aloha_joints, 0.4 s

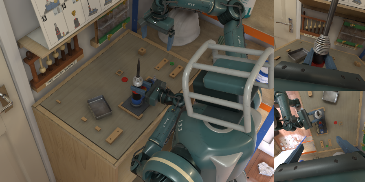R joints 131 47 -101 95 -60 107 -41, 420 -239 1225, -1 0 -100, 100 0 -1, 110. L joints 32 -18 -76 88 -58 -95 69, 443 -144 1026, 99 13 -9, 13 -99 0, 34. Torso joints 419. Base. Camera -99 639 2101, 37 -54 -76, -80 -60 4
[0.561, -0.316, -1.322, 1.540, -1.009, -1.659, 1.208, 0.31, 2.279, 0.825, -1.758, 1.657, -1.055, 1.870, -0.708, 1.00, 0.419, 0.000, 0.000, 0.000]

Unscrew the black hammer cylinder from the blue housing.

[0.618, -0.004, -1.320, 1.879, -0.677, -1.259, 1.122, 0.42, 2.279, 0.825, -1.758, 1.656, -1.055, 1.869, -0.708, 1.00, 0.419, 0.000, 0.000, 0.000]
